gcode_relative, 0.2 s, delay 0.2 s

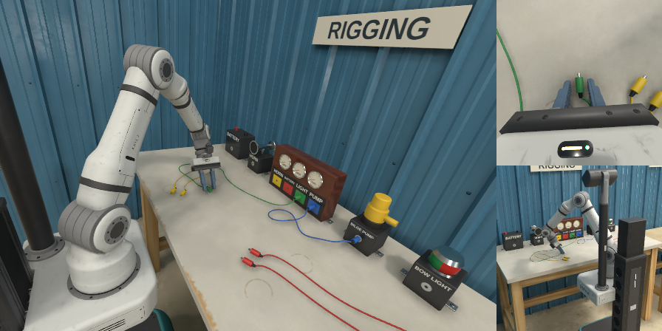R 439 185 17, -2 -53 -85, -100 4 0, 30. Base. Camera 81 -526 497, 55 72 -42, 82 -55 13

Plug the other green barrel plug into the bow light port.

G91 G1 X0.0 Y0.0 Z0.0 A0.0 B0.0 C0.0 S0.0
